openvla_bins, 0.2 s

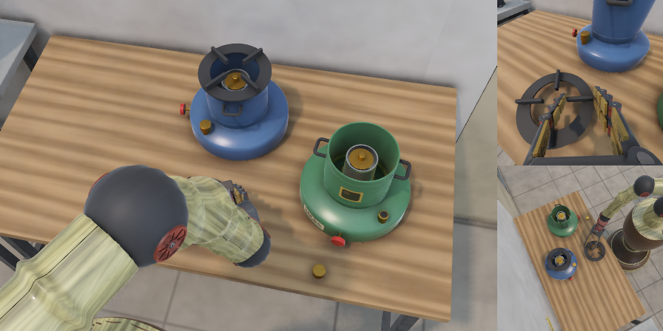R -58 79 1222, -21 -23 95, 94 -31 13, 58. Camera 1151, -5 -50 -86

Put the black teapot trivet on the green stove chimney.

139 112 94 130 140 146 95
